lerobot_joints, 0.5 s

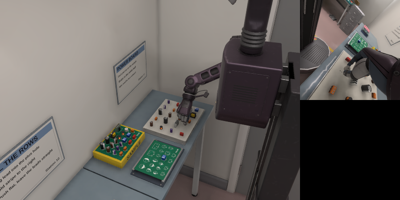R joints -11 59 -23 92 97 -53 -92, 282 -295 859, 0 0 -100, 14 99 0, 6, tips 13 26 104, 13 52 105, 6 37 55, -8 35 49, -18 34 45. Torso joints 839. Base. Camera 63 790 1792, 29 -76 -59, -94 -33 -3
{"j1.pos": -11.3, "j2.pos": 59.5, "j3.pos": -22.8, "j4.pos": 91.6, "j5.pos": 97.3, "j6.pos": -53.4, "j7.pos": -92.0, "grip.pos": 7, "thumb_x.pos": 13.1, "thumb_y.pos": 26.0, "thumb_z.pos": 104.3, "index_x.pos": 12.9, "index_y.pos": 51.6, "index_z.pos": 105.1, "middle_x.pos": 5.7, "middle_y.pos": 37.3, "middle_z.pos": 55.1, "ring_x.pos": -8.3, "ring_y.pos": 34.8, "ring_z.pos": 49.5, "little_x.pos": -18.1, "little_y.pos": 33.8, "little_z.pos": 45.0, "t1.pos": 838.8, "forward.pos": 0.0, "left.pos": 0.0, "turn_left.pos": 0.0}

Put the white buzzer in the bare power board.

{"j1.pos": -13.3, "j2.pos": 60.8, "j3.pos": -21.5, "j4.pos": 94.5, "j5.pos": 97.2, "j6.pos": -50.6, "j7.pos": -87.4, "grip.pos": 0, "thumb_x.pos": 12.8, "thumb_y.pos": 30.5, "thumb_z.pos": 103.0, "index_x.pos": 13.5, "index_y.pos": 47.0, "index_z.pos": 103.8, "middle_x.pos": 5.7, "middle_y.pos": 37.5, "middle_z.pos": 55.2, "ring_x.pos": -8.4, "ring_y.pos": 35.0, "ring_z.pos": 49.1, "little_x.pos": -17.8, "little_y.pos": 33.9, "little_z.pos": 45.0, "t1.pos": 838.9, "forward.pos": 0.0, "left.pos": 0.0, "turn_left.pos": 0.0}
